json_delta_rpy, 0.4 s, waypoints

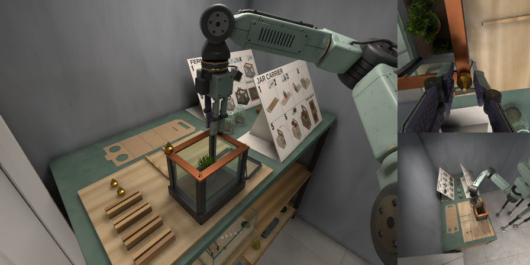R 650 -30 177, 0 0 -100, 100 -9 0, 26. Base. Camera 312 295 444, 66 -53 -53, -64 -77 -1

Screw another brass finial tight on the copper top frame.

{"arm": {"position": {"x": 0.6, "y": -0.4, "z": -2.1}, "rotation": {"roll": 0.1, "pitch": 0.2, "yaw": 53.6}}, "base": {"forward": 0.0, "left": -0.2, "turn_left": 0.0}}
